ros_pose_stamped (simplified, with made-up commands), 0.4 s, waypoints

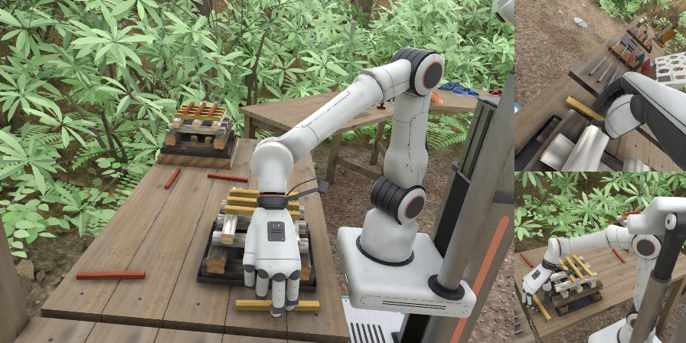R 392 332 36, -1 -8 -100, -10 99 -8, 27, tips 21 42 176, 34 90 178, 9 91 178, -14 58 94, -30 56 84. Base. Camera 444 921 600, 2 -91 -42, -100 -5 6
pose: {position: {x: 0.3915, y: 0.3324, z: 0.0360}, orientation: {x: 0.052, y: -0.998, z: 0.042, w: 0.005}}
gripper: {position: 0.0272}
thumb: {thumb_x: 0.0208, thumb_y: 0.0420, thumb_z: 0.1763}
index: {index_x: 0.0336, index_y: 0.0902, index_z: 0.1778}
middle: {middle_x: 0.0090, middle_y: 0.0909, middle_z: 0.1776}
ring: {ring_x: -0.0140, ring_y: 0.0576, ring_z: 0.0935}
little: {little_x: -0.0302, little_y: 0.0556, little_z: 0.0845}
base: {forward: 0.0000, left: 0.0000, turn_left: 0.000}

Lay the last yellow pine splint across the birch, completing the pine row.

pose: {position: {x: 0.3913, y: 0.3322, z: 0.0199}, orientation: {x: 0.052, y: -0.998, z: 0.039, w: 0.003}}
gripper: {position: 0.0273}
thumb: {thumb_x: 0.0211, thumb_y: 0.0428, thumb_z: 0.1763}
index: {index_x: 0.0336, index_y: 0.0898, index_z: 0.1778}
middle: {middle_x: 0.0090, middle_y: 0.0902, middle_z: 0.1776}
ring: {ring_x: -0.0141, ring_y: 0.0576, ring_z: 0.0926}
little: {little_x: -0.0298, little_y: 0.0556, little_z: 0.0847}
base: {forward: 0.0002, left: 0.0006, turn_left: 0.000}
